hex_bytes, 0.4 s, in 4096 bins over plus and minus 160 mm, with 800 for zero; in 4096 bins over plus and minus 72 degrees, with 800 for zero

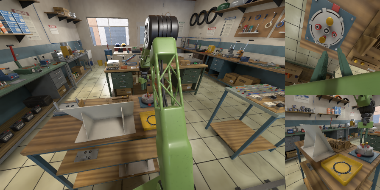R 14 485 876, 0 100 0, -67 0 -74, 28. Base. Head -22 32. Camera 623, 0 54 84, 100 0 0

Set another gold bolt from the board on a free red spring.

5AF9997B680480646DBBD800800800800800
